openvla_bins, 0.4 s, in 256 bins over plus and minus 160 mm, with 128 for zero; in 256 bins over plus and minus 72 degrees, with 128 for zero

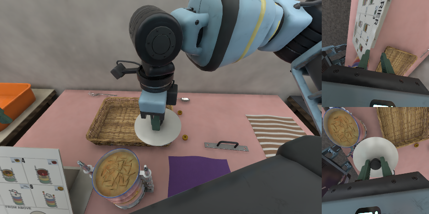R -10 37 342, 0 70 72, 12 -71 69, 29. L -375 44 288, 0 70 72, -7 -71 70, 32. Base. Head -18 46. Camera 1369, 0 -70 -72

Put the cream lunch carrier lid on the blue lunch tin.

128 128 128 128 128 128 53 128 128 128 128 128 128 75 110 177 128 128 128
